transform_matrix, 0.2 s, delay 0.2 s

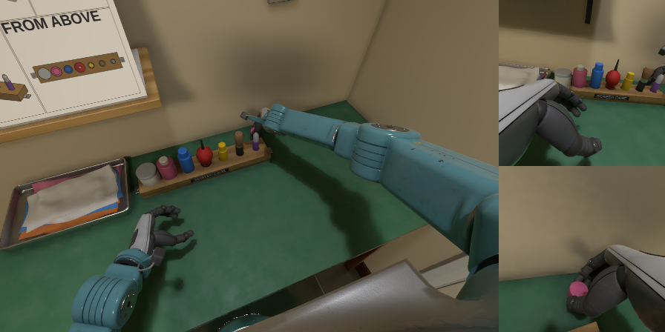R 697 -253 780, 29 33 -90, 79 -61 3, 23, tips 15 27 124, 21 65 126, 4 66 126. L 408 49 834, 24 -70 -67, -95 -32 0, 52, tips 15 -14 124, 21 -81 126, 4 -80 125. Base. Head -20 53. Camera 134 -26 1365, 57 -21 -80, -34 -94 0
right matrix: 0.544 0.788 0.288 0.697 0.718 -0.615 0.326 -0.253 0.434 0.029 -0.900 0.780; gripper: 0.023; thumb: 0.015 0.027 0.124; index: 0.021 0.065 0.126; middle: 0.004 0.066 0.126
left matrix: 0.214 -0.947 0.241 0.408 -0.634 -0.322 -0.703 0.049 0.743 -0.003 -0.669 0.834; gripper: 0.052; thumb: 0.015 -0.014 0.124; index: 0.021 -0.081 0.126; middle: 0.004 -0.080 0.125
base: 0.000 0.000 0.000
head: -0.351 0.920

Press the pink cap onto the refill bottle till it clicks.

right matrix: 0.544 0.788 0.288 0.697 0.718 -0.615 0.327 -0.254 0.434 0.029 -0.900 0.802; gripper: 0.009; thumb: 0.017 0.043 0.120; index: 0.020 0.055 0.123; middle: 0.004 0.060 0.123
left thumb: 0.015 -0.013 0.124
